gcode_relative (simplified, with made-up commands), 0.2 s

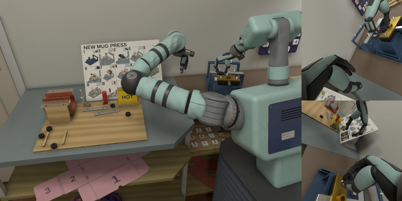R 483 -20 149, 0 -1 -100, 77 64 0, 17, tips 14 23 104, 18 53 105, 4 52 105. L 538 164 174, 0 0 -100, -77 64 0, 29, tips 13 -19 105, 18 -60 105, 3 -60 105. Base. Camera -450 615 688, 81 -23 -54, -29 -96 -3

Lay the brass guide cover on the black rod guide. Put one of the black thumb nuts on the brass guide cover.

T1 G91 G1 X0.1 Y-0.5 Z-1.5 A0.5 B0.1 C0.5 S2.7
T2 G91 G1 X0.0 Y0.0 Z0.0 A0.0 B0.0 C0.0 S28.7
